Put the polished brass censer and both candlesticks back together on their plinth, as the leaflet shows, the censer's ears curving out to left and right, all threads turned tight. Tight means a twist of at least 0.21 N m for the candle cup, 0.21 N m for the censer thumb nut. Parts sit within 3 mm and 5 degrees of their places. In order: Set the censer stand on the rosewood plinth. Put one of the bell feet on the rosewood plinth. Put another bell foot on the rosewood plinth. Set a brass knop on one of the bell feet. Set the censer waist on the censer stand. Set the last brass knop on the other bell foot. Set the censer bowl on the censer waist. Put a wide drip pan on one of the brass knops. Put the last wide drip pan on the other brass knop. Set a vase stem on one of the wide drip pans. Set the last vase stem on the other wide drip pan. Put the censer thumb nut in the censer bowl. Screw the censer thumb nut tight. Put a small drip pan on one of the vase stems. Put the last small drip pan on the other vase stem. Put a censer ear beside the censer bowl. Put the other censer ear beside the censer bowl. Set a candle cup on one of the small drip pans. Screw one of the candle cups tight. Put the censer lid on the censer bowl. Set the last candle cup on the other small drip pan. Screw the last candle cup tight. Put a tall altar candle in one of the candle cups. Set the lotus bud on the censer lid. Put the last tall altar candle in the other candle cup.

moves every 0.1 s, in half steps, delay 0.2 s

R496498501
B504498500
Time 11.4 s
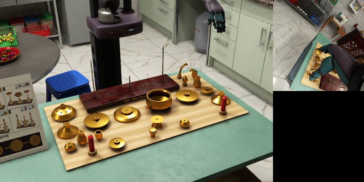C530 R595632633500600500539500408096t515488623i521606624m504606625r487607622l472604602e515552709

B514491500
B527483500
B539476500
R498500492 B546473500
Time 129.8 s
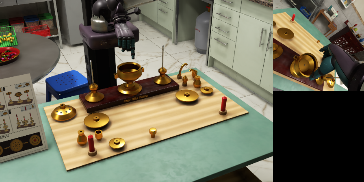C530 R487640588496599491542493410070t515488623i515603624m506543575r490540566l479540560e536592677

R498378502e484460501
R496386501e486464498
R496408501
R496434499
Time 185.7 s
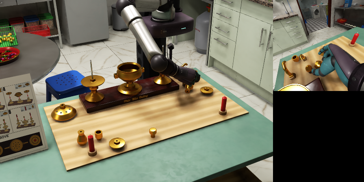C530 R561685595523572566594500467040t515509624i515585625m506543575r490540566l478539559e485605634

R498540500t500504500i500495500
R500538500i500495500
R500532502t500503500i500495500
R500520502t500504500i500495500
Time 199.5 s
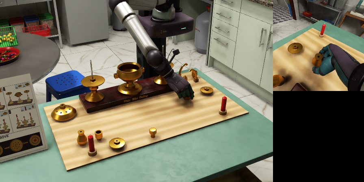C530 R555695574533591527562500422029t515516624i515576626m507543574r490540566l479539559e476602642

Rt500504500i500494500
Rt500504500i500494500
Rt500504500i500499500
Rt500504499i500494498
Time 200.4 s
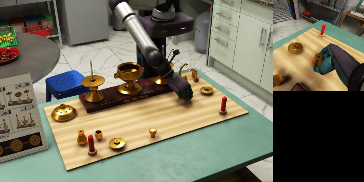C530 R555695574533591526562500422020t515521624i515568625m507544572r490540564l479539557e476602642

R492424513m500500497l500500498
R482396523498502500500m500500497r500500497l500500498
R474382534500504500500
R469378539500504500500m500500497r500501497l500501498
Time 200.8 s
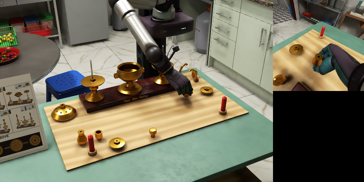C530 R554689575533591526562500422019t515522624i515568625m507544569r490540561l479540555e475597644

R466378543500504498500
R463380546500504498500m500500497r500501498l500501498
R458384551502504500500
R455388557502504500500
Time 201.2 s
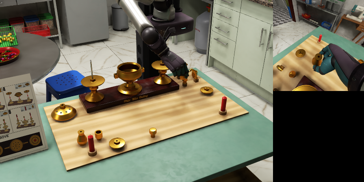C530 R549668581534591525560500420019t515522624i515568625m507544565r490541558l478540553e472581655

R451390558502504500500m500501499r500501499l500501499
R451392560500504498500e492448604
R445406567e491458608
R438426576500504500500e490468612
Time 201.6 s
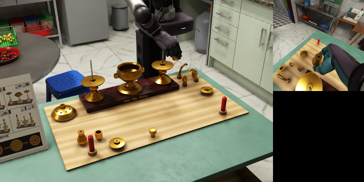C530 R539646592534591524557500418020t515522624i515568625m507544563r490542556l478541551e470565677

R443462567e490482590
R461498548
R479516525
hold
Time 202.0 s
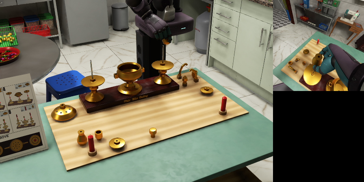C530 R530634603535591523556500417020t515522624i515568625m507545563r490542556l478542551e469561692

hold
hold
hold
hold
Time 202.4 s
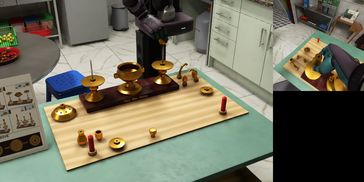C530 R528637605535591523556500417020t515522624i515568625m507545563r490542556l478542551e467562694

R502504500
R502508500
R502512500
R500512500
R500512500
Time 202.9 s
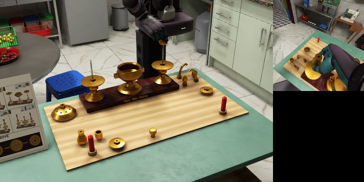C530 R528638605535591523556500417020t515522624i515568625m507545563r490542556l478542551e467562694

R502512500
R502512502
R502512502
R500510502
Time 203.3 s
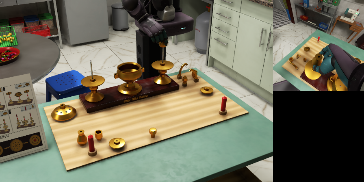C530 R528641605535591523556500417020t515522624i515568625m507545563r490542556l478542551e466563693

R500512502
R500512502
R502498500t499519495i502482495r499501499
R502490500
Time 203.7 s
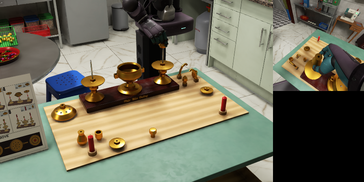C530 R528642605535591523556500417020t516522624i515568625m507545563r490542556l478542551e466564692

hold
hold
hold
hold
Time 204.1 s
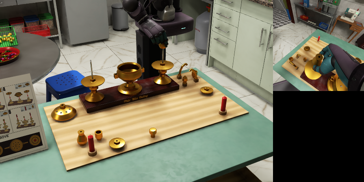C530 R528642605535591523556500417020t514522624i514569625m507545563r489543556l478542551e466564692

Rt502519496i503480495
R502498502
hold
hold
R501498504
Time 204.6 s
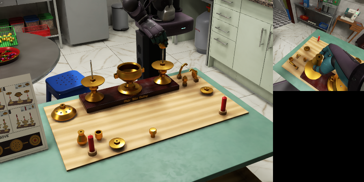C530 R528642605535591523556500417020t514522624i514568626m507545563r489543556l478542551e466564692

hold
R499498504
R498498502
hold
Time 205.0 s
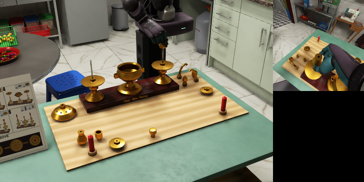C530 R528642605535591523556500417020t514522624i514568626m507545563r489543556l478542551e466564693

R498498500
R500498500
hold
R502498500
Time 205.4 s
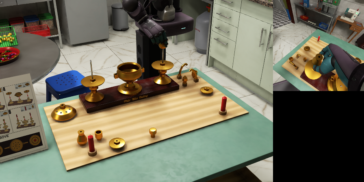C530 R528642605535591523556500417020t515522624i514569626m507545563r489543556l478542551e466564692

R502500500
R502502502
R502504502
R502506502
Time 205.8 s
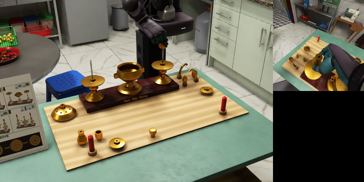C530 R528642605535591523556500417020t515522624i514568626m507545563r489543556l478542551e466564692

hold
R500502502
hold
hold
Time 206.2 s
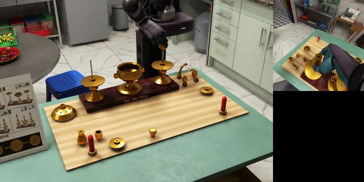C530 R528643605535591523556500417020t515522624i514568626m507545563r489543556l478542551e466564692

hold
R502518502
R502540502
R502564502
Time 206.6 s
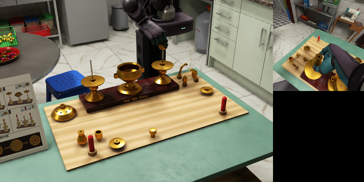C530 R528643605535591523556500417020t515522624i514569626m507545563r489543556l478542551e466564692

R502574502
R502570502
R502556502
R502538502
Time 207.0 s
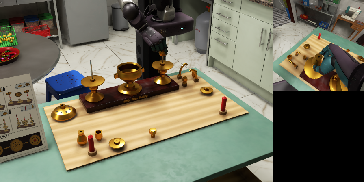C530 R528655605535591524556500417020t515522624i514569626m507545563r489543556l478542551e462571687

R500522502
R500510502
hold
hold
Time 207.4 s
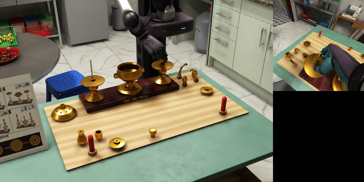C530 R528662605535591523556500417020t515522624i514569626m507545563r489543556l478542551e461573685

R502500502500502500500t501515497i503485496
R500496500t500505499i501495499
R493478495t500499500i500501500
R484454489t500497500i499503500
R476428486t500495500i500505500
